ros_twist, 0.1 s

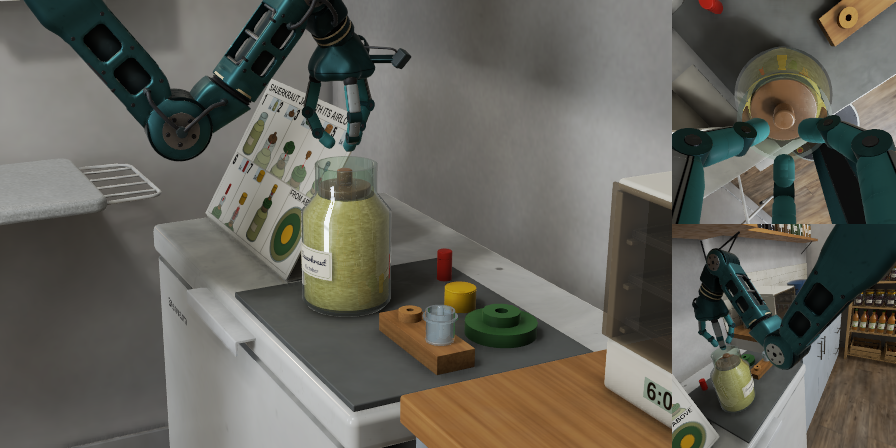R 533 32 274, 3 -3 -100, -83 -55 -1, 28, tips 0 -23 152, 19 11 152, -19 11 152. Base. Camera 108 -1529 663, 24 92 -31, 97 -26 -1

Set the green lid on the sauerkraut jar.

twist: {linear: {x: 0.000, y: 0.000, z: 0.000}, angular: {x: 0.00, y: 0.00, z: 0.00}}
gripper: {position: 0.030}
thumb: {thumb_x: 0.000, thumb_y: 0.000, thumb_z: 0.000}
index: {index_x: 0.000, index_y: 0.000, index_z: 0.000}
middle: {middle_x: 0.000, middle_y: 0.000, middle_z: 0.000}
cmd_vel: {linear: {x: 0.000, y: 0.000}, angular: {z: 0.00}}
